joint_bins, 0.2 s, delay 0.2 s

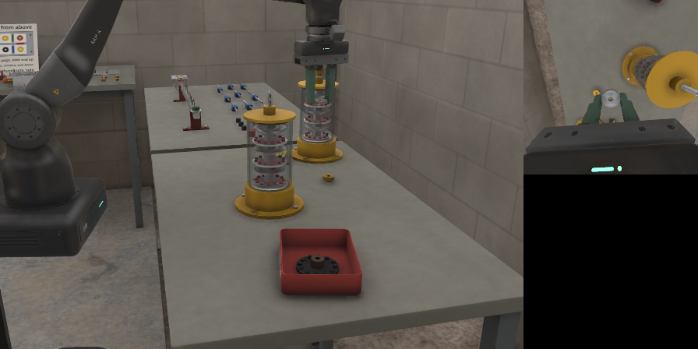R joints -12 45 52 0 83 -97, 682 59 238, 0 0 -100, -95 -32 0, 33. Torso joints 453. Base. Camera 527 -1110 475, 2 94 -34, 100 -2 0

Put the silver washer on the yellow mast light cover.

132 108 151 128 125 124 58 128 128 128 128
